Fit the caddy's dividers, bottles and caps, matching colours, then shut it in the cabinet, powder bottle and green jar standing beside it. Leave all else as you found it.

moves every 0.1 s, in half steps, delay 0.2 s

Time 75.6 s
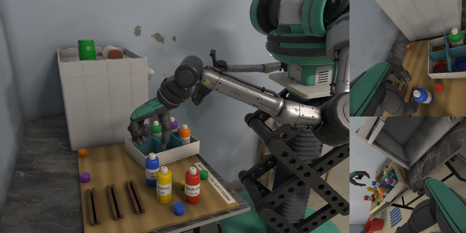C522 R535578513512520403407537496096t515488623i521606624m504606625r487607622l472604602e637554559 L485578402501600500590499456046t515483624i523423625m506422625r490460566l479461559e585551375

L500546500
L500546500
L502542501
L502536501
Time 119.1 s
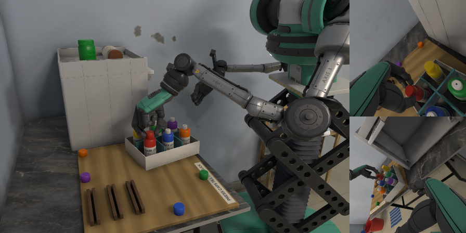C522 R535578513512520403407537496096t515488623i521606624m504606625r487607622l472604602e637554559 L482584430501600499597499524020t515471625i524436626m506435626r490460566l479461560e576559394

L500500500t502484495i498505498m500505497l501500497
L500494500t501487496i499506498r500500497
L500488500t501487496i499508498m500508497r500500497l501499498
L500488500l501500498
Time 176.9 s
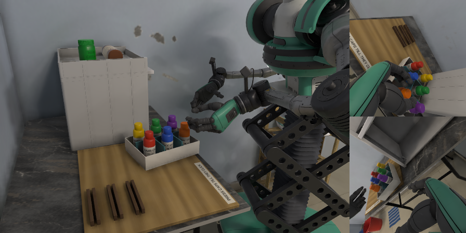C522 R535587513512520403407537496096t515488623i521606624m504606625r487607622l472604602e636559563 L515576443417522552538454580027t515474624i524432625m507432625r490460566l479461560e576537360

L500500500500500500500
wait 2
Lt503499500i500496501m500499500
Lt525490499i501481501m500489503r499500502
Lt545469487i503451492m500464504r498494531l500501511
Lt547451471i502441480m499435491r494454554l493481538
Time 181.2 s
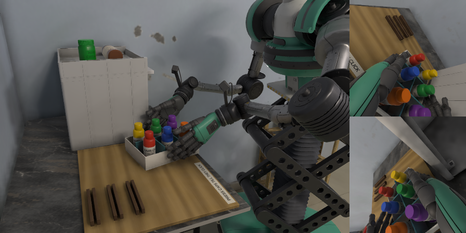C522 R495588458512523404410544499029t555604575i527641600m504653602r482645597l460623585e586579544 L502588447418524552539456581030t556396575i526357597m505347602r483355597l460377586e569542367

hold
R502498497 L498500503
R507500490e499498504 L494500511
R511500486e497498508 L490498517
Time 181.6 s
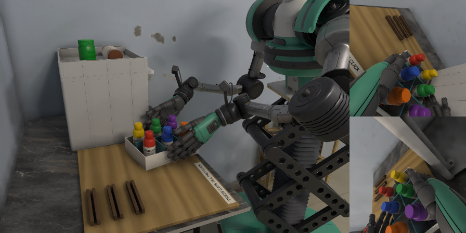C522 R495588458513523403411545499029t555604575i527641600m504653602r482645597l460623585e586579544 L502588447418524552539456581030t556396575i526357597m505347602r483355597l460377586e569542367

R510500483e497498508 L489498519
R511500481e498500503 L489500519l500499499
R515502479r500499502l500499501 L486498522r500502502l500501501
R515502479i500502497m501497503r500498503l500499501 L486498522r499503504
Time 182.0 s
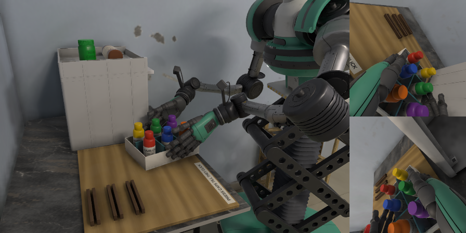C522 R497588456512523403410544499029t555604575i527642600m504655600r482646596l460623584e586579545 L500588450418525552539457582030t556396575i526357597m504345600r483354595l460376584e567544369

Ri500502497l500497504 Lr499504505l500504504
R508496486i500500499r500496505l500496506 L492492514i501501501m500506507
R508486486m500496505l500495507 L492482514i501501502m500507508l500504505
R509476487i500500499m500496506r500495506 L492474514r500506507l500504505
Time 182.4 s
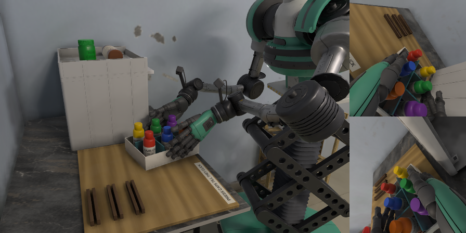C522 R498588454510525404410543502031t555604575i526641600m504657597r482649592l460626580e587579545 L499588451417527550536458583032t556396575i526356596m504342596r482351592l460373580e564545372

R509470487i501504495m501495507r501494507l500495506 L495468514r500506508l501505506
R511468486494494498500m502493509r501493508l501495507 L498468513m501507508r501507509
R509470484m503490511r502492509l501494508 L496468512i501501501m502507509r501508509l501506507
R509474484i500503496m503490512r502492509 L495472514m502507509l502506507
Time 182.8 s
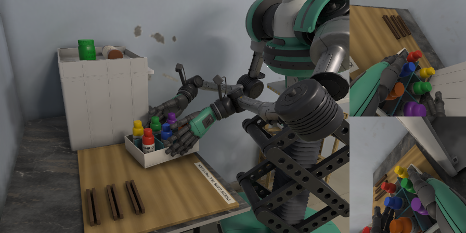C522 R498585454510526404410544502030t555604575i526639602m502658596r481649592l459626580e586579545 L499585451418527550536458583031t556396575i526357597m503343597r481351592l459374580e564544371

Rm504490511r503492509l502494508 Li502501501m502508510r501509510l502506508
Rm504490511l502494507 Li502500499m502510511l502507508
Rr503493508l502493508 Lr501509510l502507508
Rm504489511r502492509l502493507 Lm502510511r502510511l502507509
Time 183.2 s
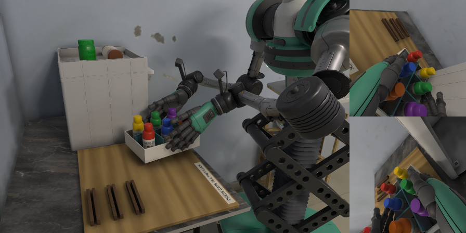C522 R497582455510526404410544503030t555604575i527641601m503656599r481647594l459625583e585579544 L499582451417527549536458583031t556396575i526357598m503343598r481352593l459374581e564543370

Rm504489512r502492509l502494506 Lm502511512r502510511l502507509
R514494481r502492509l502493507 Li501499499m503512512r502511511l502508510
Ri500503495m503489512r502491510l502492508 Li500499499r502511511l502508509
Rl502493508 Li499499500m503512512r502511511
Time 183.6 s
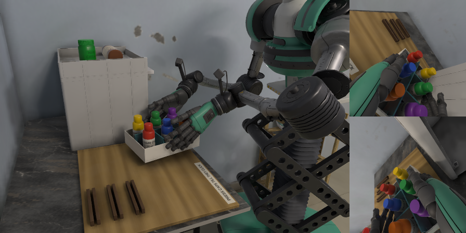C522 R497582455509527404410544503029t555604575i526640601m504655600r482646595l460624584e585579544 L499582451417528549535458584030t556396575i527357597m504345600r482354595l459375583e564543370

Rm503489511r502490511 Ll502508508
Rl501492508 Ll502506506
Rr501489511l501491510 Li500500499l503506505
R521494478m502488512 L493488520i500499498m502509508l503505505
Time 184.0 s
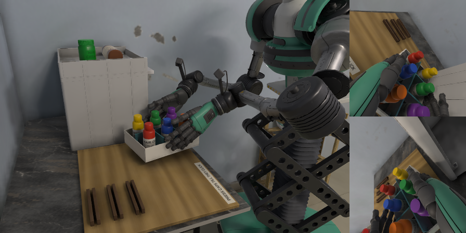C522 R497582455509527404410543504029t555604575i526641600m505655600r483647595l461625583e586579545 L500582451417529549535458584029t556396575i527356596m504348603r482357599l460379588e564543370

R533494485491492496500m502488512r501489511l500491510 L507488528i500500499r501507507l503505504
R552496494m502487512r501489511l500490510 L525488536508510509500i500501501m502508508r501507507l503505504
R570496502491494496500r501489511l500491509 L544488545508512509500i500501501r501506506l503504503
R584494507489494494500m501488512r501489511 L556488552r501506506l502503502
